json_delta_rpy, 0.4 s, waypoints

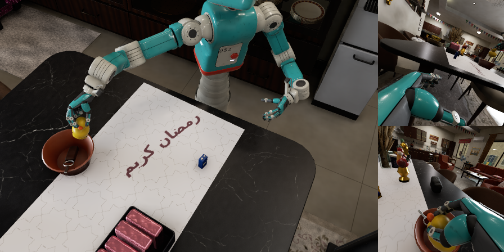R 323 -548 950, 65 -11 -76, -11 -99 5, 18, tips 10 16 82, 15 40 82, 4 47 83, -6 29 37, -14 27 33. L 288 77 756, -34 -91 -25, -93 36 -3, 63, tips 10 8 81, 14 -69 82, 3 -70 83, -8 -70 80, -19 -69 68. Camera 976 -465 1758, -56 20 -81, 31 95 2

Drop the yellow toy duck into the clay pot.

{"right": {"position": {"x": -12.2, "y": -69.7, "z": -55.0}, "rotation": {"roll": -6.7, "pitch": -2.1, "yaw": -6.9}, "grip": 0.06, "thumb": {"thumb_x": 1.0, "thumb_y": 16.6, "thumb_z": -5.1}, "index": {"index_x": -0.8, "index_y": -6.0, "index_z": -2.0}, "middle": {"middle_x": 0.2, "middle_y": -11.0, "middle_z": -4.6}, "ring": {"ring_x": -0.2, "ring_y": -1.6, "ring_z": 1.6}, "little": {"little_x": 0.5, "little_y": -0.9, "little_z": 0.9}}, "left": {"position": {"x": 0.7, "y": 0.0, "z": -0.4}, "rotation": {"roll": 0.0, "pitch": 0.1, "yaw": 0.0}}}
